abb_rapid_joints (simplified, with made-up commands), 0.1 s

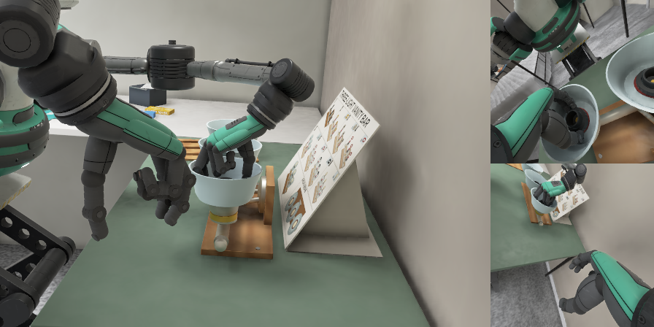R joints 113 100 -75 104 116 -84 -35, 424 -442 233, 1 -1 -100, 74 67 0, 62, tips 14 8 124, 23 85 125, 6 85 126, -10 40 66, -22 39 60. L joints 106 -1 -87 48 123 -113 -117, 500 -44 129, 0 -1 -100, 99 10 0, 43, tips 15 -16 125, 24 -75 125, 6 -73 125, -10 -43 56, -22 -42 51. Torso joints 157. Base. Camera 533 -945 457, 0 95 -30, 100 2 6
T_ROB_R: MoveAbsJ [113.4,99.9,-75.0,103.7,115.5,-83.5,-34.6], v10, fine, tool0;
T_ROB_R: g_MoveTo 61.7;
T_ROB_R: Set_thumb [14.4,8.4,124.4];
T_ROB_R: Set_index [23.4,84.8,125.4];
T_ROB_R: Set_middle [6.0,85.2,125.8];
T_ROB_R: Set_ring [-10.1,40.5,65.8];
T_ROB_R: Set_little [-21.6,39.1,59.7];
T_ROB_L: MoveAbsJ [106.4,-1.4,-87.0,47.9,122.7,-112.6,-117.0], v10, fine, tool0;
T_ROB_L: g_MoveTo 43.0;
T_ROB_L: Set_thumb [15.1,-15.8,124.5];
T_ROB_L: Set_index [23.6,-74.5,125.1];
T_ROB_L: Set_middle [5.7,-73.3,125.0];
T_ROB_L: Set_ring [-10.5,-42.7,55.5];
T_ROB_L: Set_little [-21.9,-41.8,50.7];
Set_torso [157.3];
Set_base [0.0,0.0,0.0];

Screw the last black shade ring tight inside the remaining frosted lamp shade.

T_ROB_R: MoveAbsJ [113.4,99.9,-75.0,103.7,115.5,-83.5,-34.5], v20, fine, tool0;
T_ROB_R: g_MoveTo 61.8;
T_ROB_R: Set_thumb [14.5,8.5,124.4];
T_ROB_R: Set_index [23.4,85.0,125.3];
T_ROB_R: Set_middle [6.0,85.4,125.8];
T_ROB_R: Set_ring [-10.2,40.8,65.2];
T_ROB_R: Set_little [-20.6,39.4,59.9];
T_ROB_L: MoveAbsJ [113.3,-7.1,-102.9,42.7,132.8,-115.0,-133.9], v800, fine, tool0;
T_ROB_L: g_MoveTo 28.1;
T_ROB_L: Set_thumb [17.5,-32.5,122.2];
T_ROB_L: Set_index [22.8,-66.4,124.3];
T_ROB_L: Set_middle [6.2,-65.3,123.1];
T_ROB_L: Set_ring [-10.7,-43.0,55.2];
T_ROB_L: Set_little [-21.0,-41.0,51.4];
